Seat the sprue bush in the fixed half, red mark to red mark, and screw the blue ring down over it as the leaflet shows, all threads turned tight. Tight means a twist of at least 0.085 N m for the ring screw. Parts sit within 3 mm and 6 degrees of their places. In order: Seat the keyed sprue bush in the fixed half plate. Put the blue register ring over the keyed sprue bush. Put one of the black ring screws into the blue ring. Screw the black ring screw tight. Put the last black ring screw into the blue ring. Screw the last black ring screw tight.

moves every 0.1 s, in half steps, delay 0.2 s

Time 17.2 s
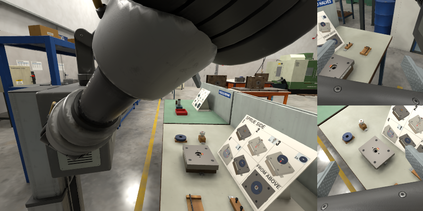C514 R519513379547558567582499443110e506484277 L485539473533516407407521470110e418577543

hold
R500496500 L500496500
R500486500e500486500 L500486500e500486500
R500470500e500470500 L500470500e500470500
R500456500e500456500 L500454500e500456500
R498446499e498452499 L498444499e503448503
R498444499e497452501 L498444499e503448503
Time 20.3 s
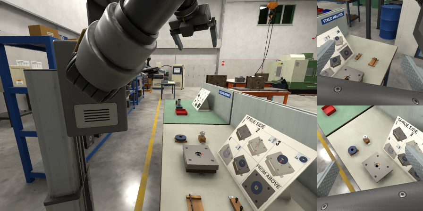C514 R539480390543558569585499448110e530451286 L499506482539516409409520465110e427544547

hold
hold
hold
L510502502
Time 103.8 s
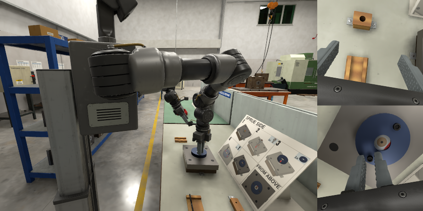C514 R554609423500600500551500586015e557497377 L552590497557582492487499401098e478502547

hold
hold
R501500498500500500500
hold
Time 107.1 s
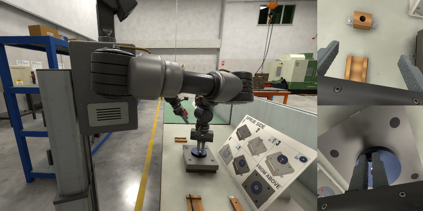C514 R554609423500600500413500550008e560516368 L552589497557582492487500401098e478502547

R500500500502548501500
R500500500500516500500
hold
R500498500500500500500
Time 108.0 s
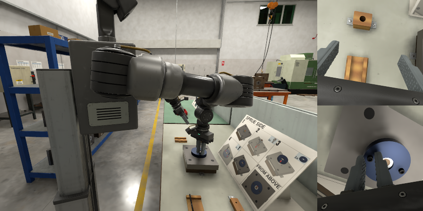C514 R554609423500600501442499581016e560518367 L552589497557582492487500401098e478502547

R500500500500450500500
R500500500500400500500
R500500500501370498500e501466512
R498500499501366498500
R498500499501366498500
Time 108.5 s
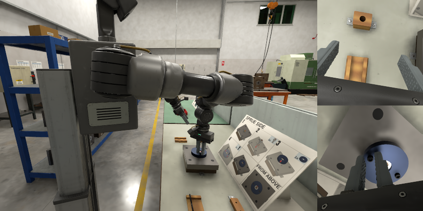C514 R554609423500600500414499552016e561515368 L552589497557582492487500401098e478502547

R498498499500368500500
R500500500500368500500e496464518
R500500500500366500500
R500500500500366500500
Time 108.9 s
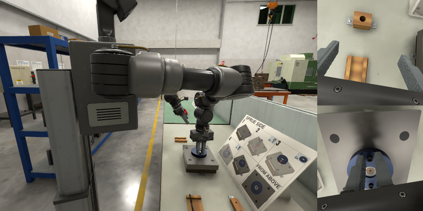C514 R554609423500600501406500465016e560508370 L552589497557582492487499401098e478502547

R500498500501366498500e495464517
R500498500501366498500
R498500499501366498500
R501500498500366500500e495480511
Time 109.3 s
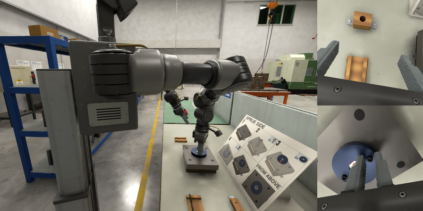C514 R554609423500600501469500405016e559501374 L552590497557582492487500401098e478502547

R501500498500368500500e498494504
R500500500500368500500e499500502
R498500499500366500500e499500502
R500498500501366498500e501502498
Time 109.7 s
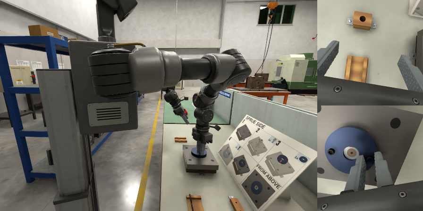C514 R554609423500600500555500417016e558499376 L552589497557582492487500401098e478502547

R500500500501368498500e501504498
R498500499500366500500e500500500
R501500498500366500500e501502498
R500500500500366500500
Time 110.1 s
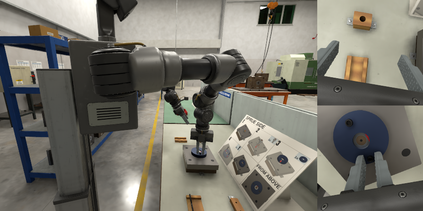C514 R554609423500600500600500492016e558499376 L552589497557582492487500401098e478502547

R500500500500366500500e500500500
R500500500500366500500e504502495
R501500498500374500484
R501498498500410500500
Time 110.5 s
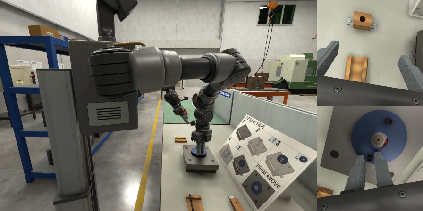C514 R554609423500600500569500573016e558499376 L552590497557582492487500401098e478502547

R498500499500452500500
R498500499500484500500
R499500502
hold
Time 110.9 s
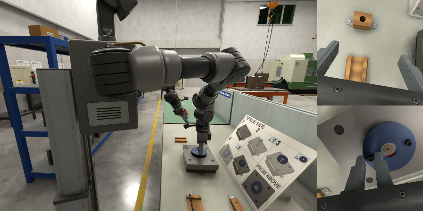C514 R554609423500600500522500597015e558497377 L552589497557582492487500401098e478502547

hold
hold
hold
R500500500500550500500
R500500500500600500500
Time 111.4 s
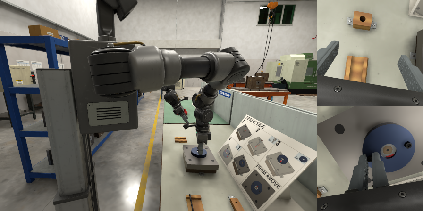C514 R554609423500600500521500598008e557497377 L552589497557582492487500401098e478502547

R501500498502632501500
R501500498502632501500
R501500498500632500500
R501500498500632500500
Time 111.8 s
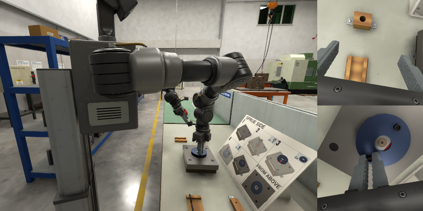C514 R554609423500600501582500557008e559503373 L552590497557582492487499401098e478501547

R499500497500634500500
R499500497500634500500
R498500499499634502500
R498500499499632502500
